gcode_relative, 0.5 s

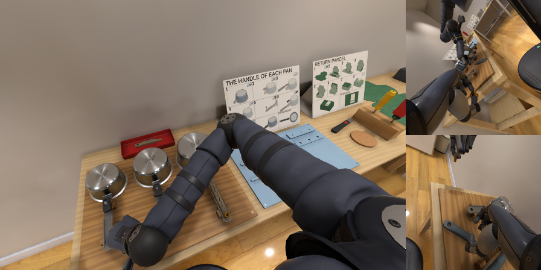R 307 116 833, 7 -2 -100, 67 74 3, 16, tips 17 25 106, 17 69 107, 6 43 74, -10 40 66, -22 39 60. L 299 367 857, 30 -30 -91, 1 95 -31, 5, tips 18 -33 107, 18 -60 108, 7 -45 63, -10 -42 56, -22 -42 50. Base. Head -23 46. Camera 124 -31 1401, 64 -27 -72, -39 -92 0

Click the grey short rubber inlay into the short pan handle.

T1 G91 G1 X-0.2 Y-0.1 Z-2.7 A0.0 B0.0 C0.0 S15.9
T2 G91 G1 X0.0 Y0.0 Z0.0 A0.0 B0.0 C0.0 S0.0
